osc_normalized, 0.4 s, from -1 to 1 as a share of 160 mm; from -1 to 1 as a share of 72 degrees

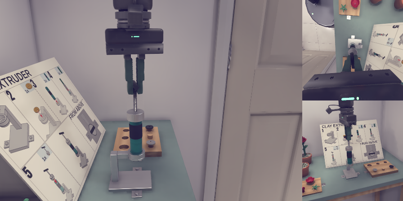R 605 -48 237, 0 0 -100, 68 73 0, 9. Camera 297 324 367, 55 -77 -31, -81 -58 0

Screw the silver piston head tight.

[0.001, 0.001, 0.005, 0.000, 0.000, -0.138, 1.00]
